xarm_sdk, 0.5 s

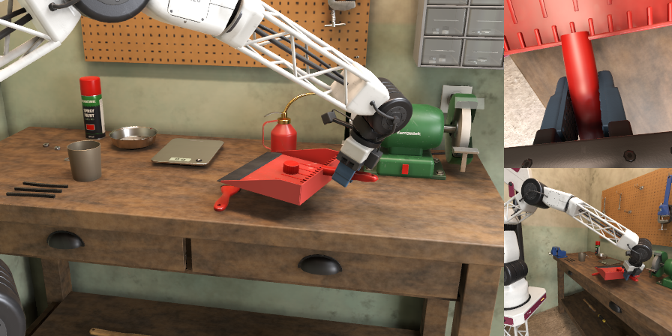R 804 5 93, -17 37 -91, 91 42 0, 22. Camera -22 -847 551, 52 78 -35, 83 -56 0
arm.set_servo_cartesian([803.8, 5.4, 93.5, 180.0, -24.0, 115.2])
arm.set_gripper_position(198)

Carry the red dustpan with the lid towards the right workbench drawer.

arm.set_servo_cartesian([916.2, -51.3, 76.8, 179.7, -23.5, 136.9])
arm.set_gripper_position(0)
